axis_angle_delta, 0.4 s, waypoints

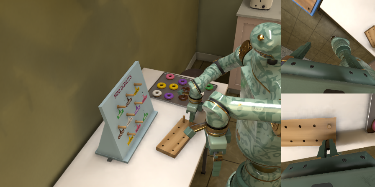R 327 -226 71, 6 -2 -100, -41 -91 -1, 11. L 359 386 434, 0 0 -100, 0 -100 0, 110. Base. Camera 567 1164 1279, 1 -80 -60, -100 1 -4

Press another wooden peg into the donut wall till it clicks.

right position: 3.9 -0.5 2.1; rotation: -0.20 -0.95 -0.23 16.1; gripper: 0.0
left position: 0.0 0.0 0.0
base: 0.0 0.0 0.0
